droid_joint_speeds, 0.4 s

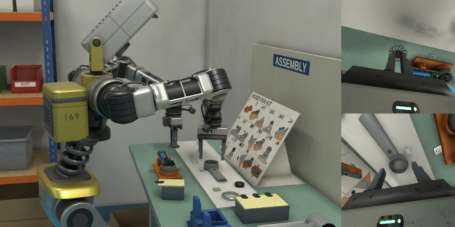R joints 101 7 -121 77 -71 65 7, 483 -18 60, 0 0 -100, -82 57 0, 72. L joints 98 44 -113 108 -89 71 -132, 419 179 66, 0 -1 -100, -26 -97 1, 14. Torso joints 366. Base. Camera -391 -1391 604, 44 87 -23, 89 -45 1

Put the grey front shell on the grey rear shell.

[-0.10, -0.03, -0.04, -0.05, -0.05, -0.07, 0.00, 0.35, 0.00, 0.00, 0.00, 0.00, 0.00, 0.00, 0.00, 0.92, 0.000, 0.000, 0.000, 0.000]
